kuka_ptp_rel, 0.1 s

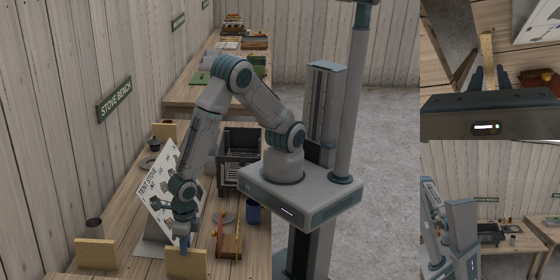R joints -7 39 -5 117 8 24 44, 504 21 781, 1 0 -100, -74 -67 0, 27. Torso joints 487. Base. Camera 1025 864 1625, -54 -72 -43, -80 60 -2

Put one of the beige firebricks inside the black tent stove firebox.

PTP_REL {A1 0.00, A2 0.05, A3 0.00, A4 -0.02, A5 0.01, A6 -0.02, A7 -0.01}
GRIP(0.0)
